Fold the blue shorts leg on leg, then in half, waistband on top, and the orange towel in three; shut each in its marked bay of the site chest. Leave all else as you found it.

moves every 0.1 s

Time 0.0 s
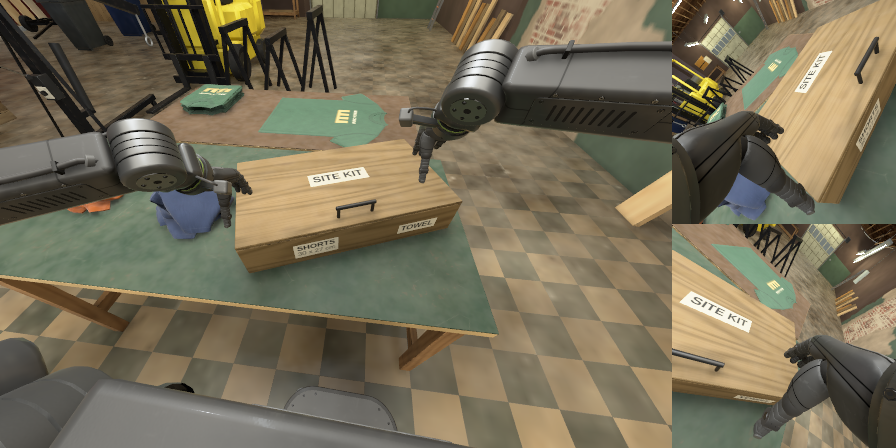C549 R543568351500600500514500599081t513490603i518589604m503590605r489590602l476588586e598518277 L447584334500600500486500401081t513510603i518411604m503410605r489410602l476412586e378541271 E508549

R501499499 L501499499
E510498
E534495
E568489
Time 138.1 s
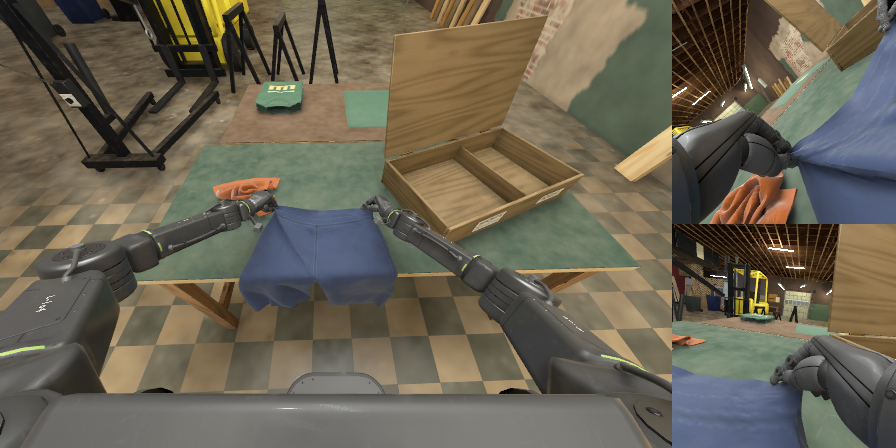C552 R525650382440572535511464593000t514549601i520538604m504531600r492536547l482535543e582602280 L443650382518591538461542418000t514466605i518456606m503458607r490462602l477461592e401584284 E500552

B522500500
hold
B502500500
hold
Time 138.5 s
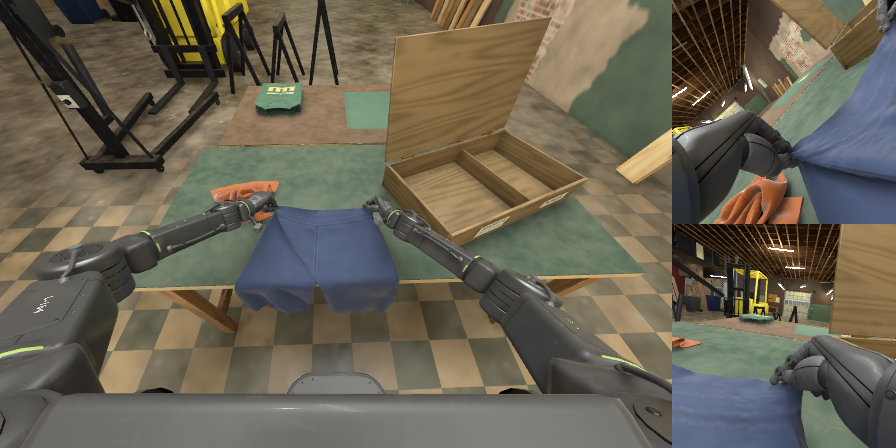C552 R525649382440572535511464592000t514549601i520538604m504531600r492536547l482535543e582603283 L444649382518590539461543418000t514466605i518456606m503458607r490462602l477461592e401584286 E500552

B502500500
B504500500
B505500500
B506500500
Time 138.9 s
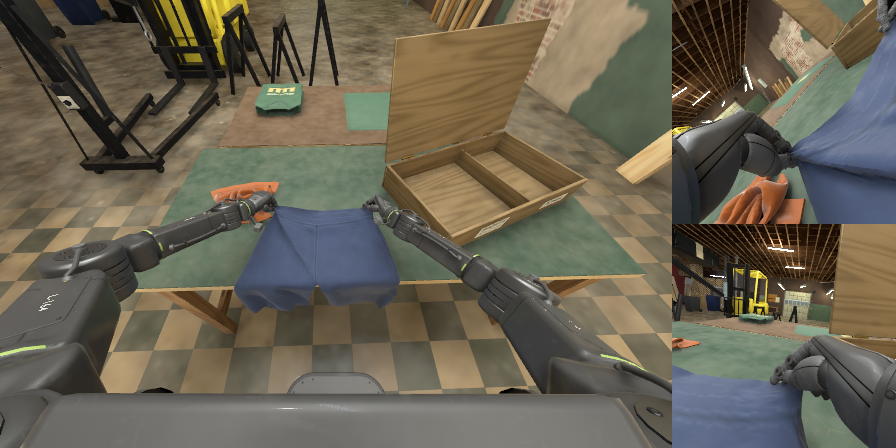C552 R525650383440572535511464593000t514549601i520538604m504531600r492536547l482535543e582602283 L444650383518591538461542418000t514466604i518456606m503458607r490462602l477461592e402584286 E500552

B507500500
B508500500
B508500500
B509500500
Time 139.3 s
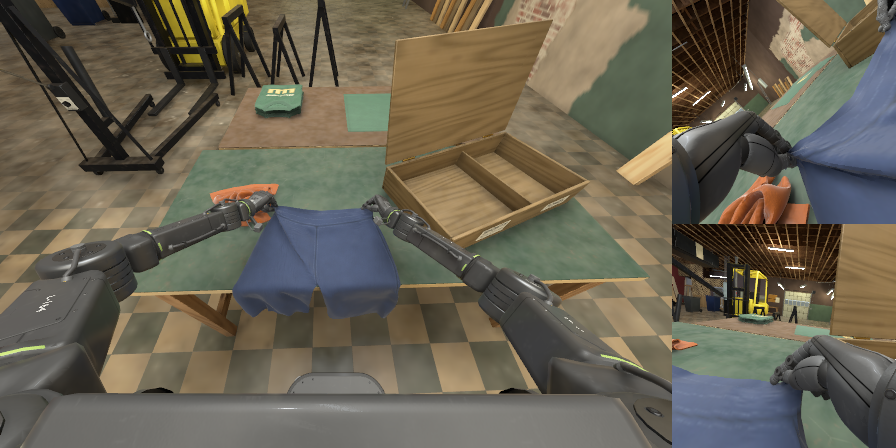C552 R525649383440572535511464593000t514549601i520538604m504531600r492536547l482535543e582603283 L443649383518591538461542418000t514466604i518456606m503458607r490462602l477461592e401584286 E500552

B509500500
B510500500
B510500500
B511499500
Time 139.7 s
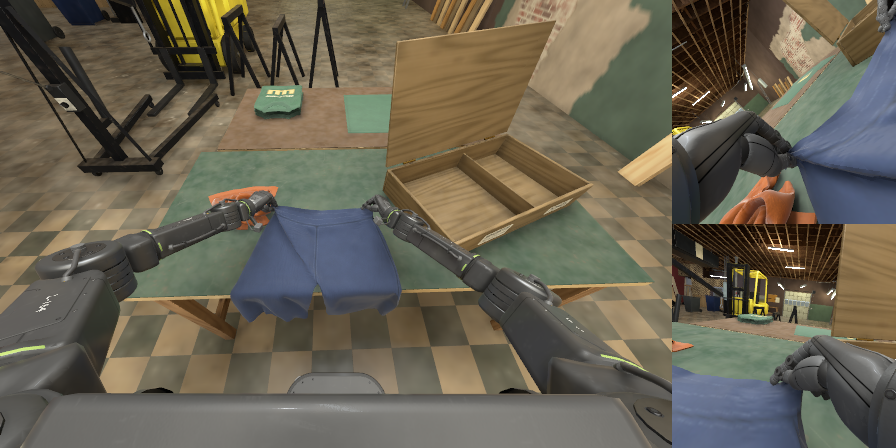C552 R525649383440572535511464593000t514549601i520538604m504531600r492536547l482535543e582602283 L444649383518591538461542418000t514466604i518456606m503458607r490462602l477461592e401584286 E500552

B511499499
B511500500
B511501500
B511500500
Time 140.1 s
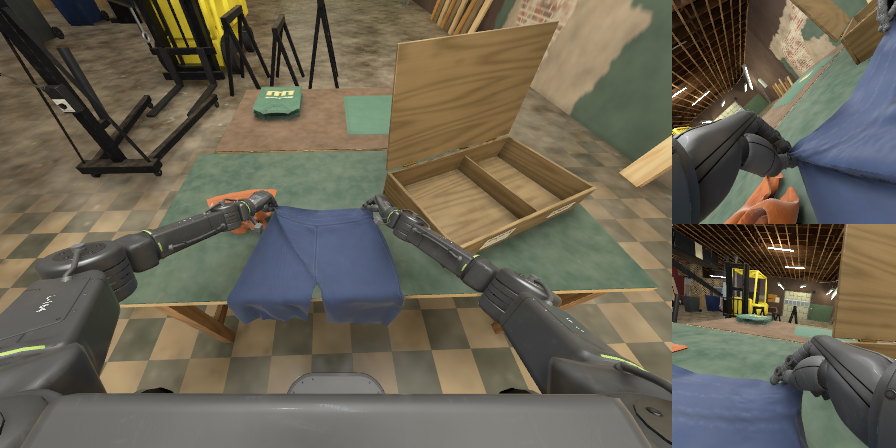C552 R525650383440572535511464593000t514549601i520538604m504531600r492536547l482535543e582602283 L443649383518591538461542418000t514466604i518456606m503458607r490462602l477461592e401584286 E500552

B511500500
B510500500
B510500500
B510500500
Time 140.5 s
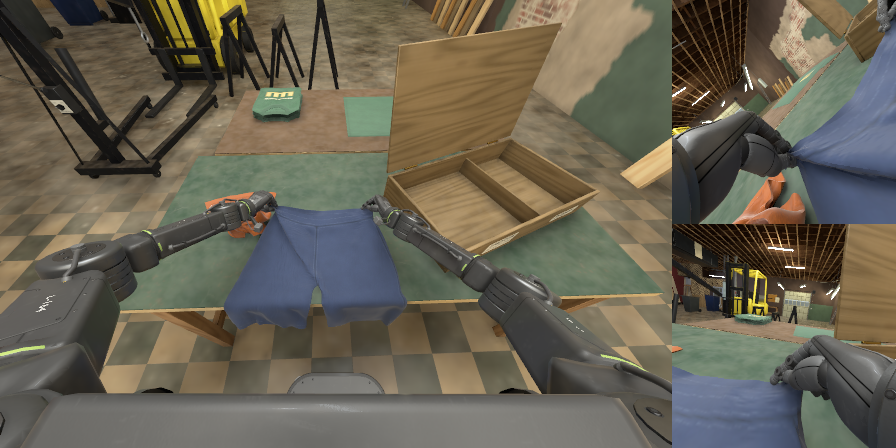C552 R525649383440572535511464593000t514549601i520538604m504531600r492536547l482535543e582602283 L444649383518591538461542418000t514466604i518456606m503458607r490462602l477461592e401584286 E500552

B509500500
B508500500
B507500500
B507500500
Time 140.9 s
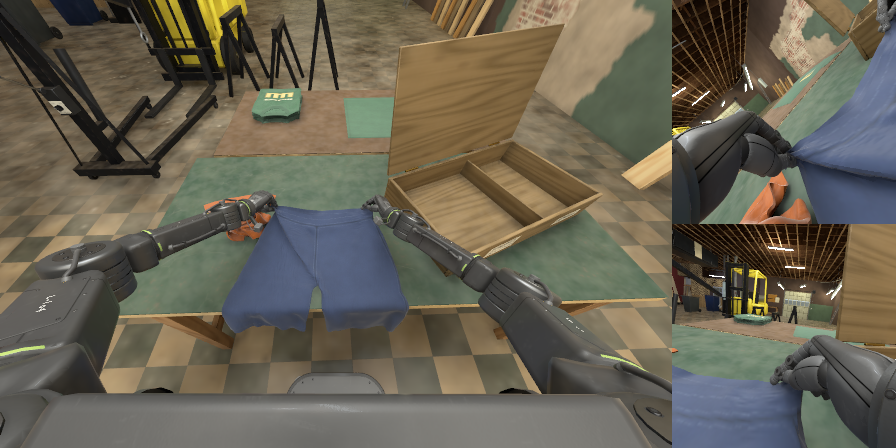C552 R525650383440572535511464593000t514549601i520538604m504531600r492536547l482535543e582602283 L444649383518591538461542418000t514466604i518456606m503458607r490462602l477461592e401584286 E500552

B506500500
B505500500
B503500500
B502500500
